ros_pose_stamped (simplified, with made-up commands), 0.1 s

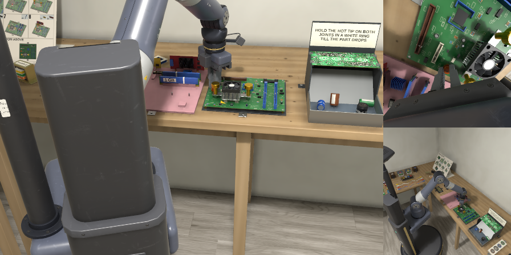R 461 -310 832, 0 0 -100, -91 -42 0, 14. Base. Camera -712 -55 1469, 82 -12 -55, -17 -98 -3
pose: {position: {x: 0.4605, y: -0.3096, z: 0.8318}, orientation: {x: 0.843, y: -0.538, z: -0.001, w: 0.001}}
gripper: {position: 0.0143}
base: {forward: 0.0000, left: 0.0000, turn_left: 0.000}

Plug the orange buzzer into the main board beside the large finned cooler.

pose: {position: {x: 0.4605, y: -0.3092, z: 0.8321}, orientation: {x: 0.843, y: -0.538, z: -0.002, w: 0.000}}
gripper: {position: 0.0067}
base: {forward: 0.0001, left: 0.0000, turn_left: 0.000}
